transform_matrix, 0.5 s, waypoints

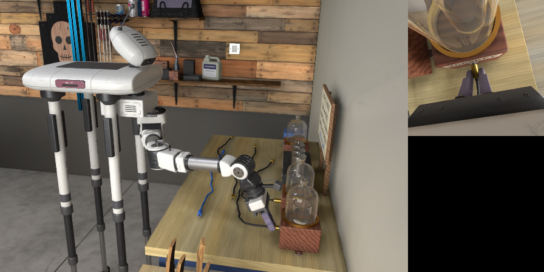R 817 -475 46, 46 0 -89, 0 -100 0, 14. Base. Camera 825 -1596 728, -20 93 -32, 98 21 1
matrix: 0.887 0.000 0.462 0.817 0.000 -1.000 0.000 -0.475 0.462 0.000 -0.887 0.046; gripper: 0.014
base: 0.000 0.000 0.000

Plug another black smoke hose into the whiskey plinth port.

matrix: 0.869 0.015 0.495 0.836 0.012 -1.000 0.008 -0.469 0.495 -0.001 -0.869 0.046; gripper: 0.000
